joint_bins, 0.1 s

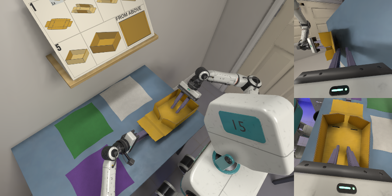R joints 66 72 -57 117 -66 72 -42, 401 -180 44, 6 63 -77, 99 -10 0, 30. L joints 52 49 -49 107 -64 65 -143, 421 46 45, -7 -87 -49, 5 49 -87, 21. Torso joints 192. Base. Camera 183 332 969, 36 -41 -84, -73 -69 2

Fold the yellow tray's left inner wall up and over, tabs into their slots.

128 128 128 128 128 128 127 60 128 128 128 128 128 128 128 42 128 128 128 128
